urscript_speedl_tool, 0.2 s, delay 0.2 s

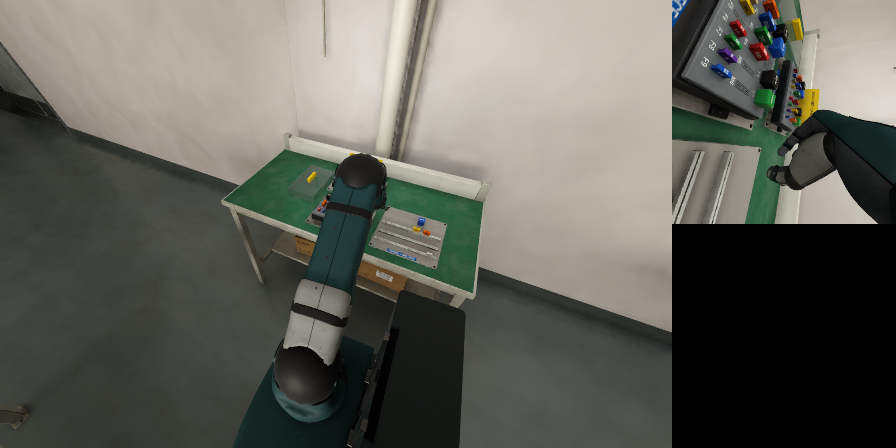R 202 706 790, 61 75 25, -39 1 92, 10, tips 15 30 124, 15 65 125, 6 44 74. Base. Head -68 46. Camera 1618, 0 72 69, 100 0 0

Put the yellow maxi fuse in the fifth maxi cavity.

speedl(in_tool([-0.003, -0.001, 0.000, 0.00, 0.00, 0.00]), a=5)
rq_move(229)
set_thumb([0.000, 0.000, 0.000])
set_index([0.000, 0.000, 0.000])
set_middle([0.000, 0.000, 0.000])
set_base([0.321, -0.019, -0.63])
set_head([0.00, 0.00])
